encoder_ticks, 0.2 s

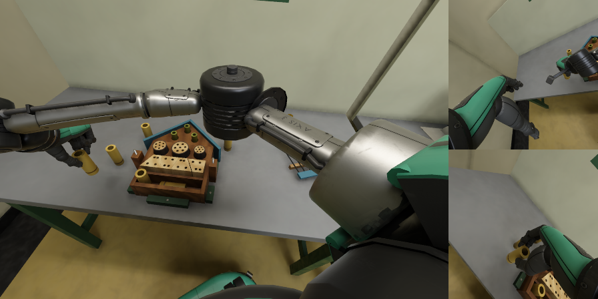R joints 90 -4 -90 75 46 -91 93, 530 135 142, 3 0 -100, 97 -24 3, 23, tips 15 29 124, 24 66 125, 6 67 125, -10 43 56, -22 42 51. L joints 108 85 -62 117 94 -91 24, 409 332 396, 0 0 -100, -99 16 0, 96, tips 15 12 123, 21 -106 124, 4 -106 125, -13 -107 122, -28 -104 102. Torso joints 271. Base. Head -28 43. Camera 114 -37 504, 58 -34 -74, -46 -88 5
3070,2001,1026,2896,2567,1015,3106,23,15,29,124,24,66,125,6,67,125,-10,43,56,-22,42,51,3272,3010,1346,3377,3122,1009,2326,96,15,12,123,21,-106,124,4,-106,125,-13,-107,122,-28,-104,102,271,0,0,2048,1731,2537

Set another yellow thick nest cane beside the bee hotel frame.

3017,1996,993,2880,2514,1052,3132,8,15,40,121,23,62,124,6,60,122,-10,44,56,-22,42,51,3271,3011,1346,3377,3123,1010,2326,96,15,12,123,21,-106,124,4,-106,125,-13,-107,122,-28,-104,102,271,0,0,2048,1732,2537
